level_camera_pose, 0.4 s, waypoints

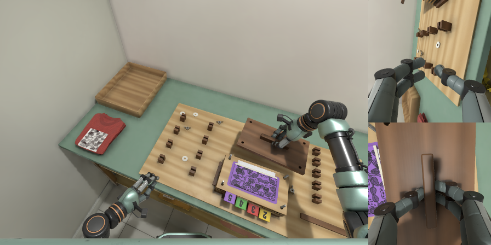R 376 652 373, -22 97 13, 49 -1 87, 11, tips 0 -14 145, 12 14 146, -12 14 146. L -118 695 221, 57 38 73, -8 91 -41, 14, tips 0 16 146, 12 -16 147, -12 -15 146. Base. Head 0 54. Camera 1641, 0 81 58, 100 0 0
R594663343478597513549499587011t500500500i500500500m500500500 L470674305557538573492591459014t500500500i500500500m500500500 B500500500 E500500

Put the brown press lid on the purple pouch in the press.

R572663311477597511539499592000t500530482i500476488m500476488 Lt500501500i500501500
